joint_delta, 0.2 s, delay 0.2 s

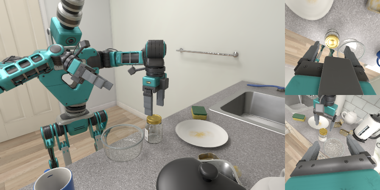R joints 83 30 -67 126 -135 74 31, 459 28 234, 70 54 -47, 71 -59 37, 88. L joints 95 27 -79 67 -91 103 -115, 560 175 145, 0 0 -100, 41 -91 0, 84. Torso joints 200. Camera 1008 -189 409, -77 53 -35, 57 82 -1

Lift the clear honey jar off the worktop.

R501501501500502500499500 L487506498513495487506500
